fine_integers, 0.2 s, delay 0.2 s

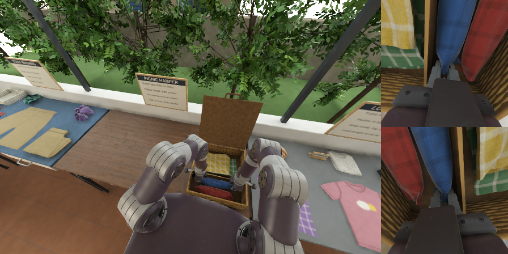R 364 -196 30, 0 0 -100, 100 1 0, 20. L 357 47 30, 0 0 -100, -100 -2 0, 20. Base. Head 15 48. Camera 19 20 959, 64 17 -75, 26 -97 0
36371,-19609,2991,-22057,-22368,-20,1966,35723,4736,3001,-22415,22000,-45,2029,0,0,0,2618,8389

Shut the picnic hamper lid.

36278,-19980,5631,-22055,-22373,-18,1965,35593,5082,5623,-22420,21993,-44,2029,-7,-11,0,2615,8389
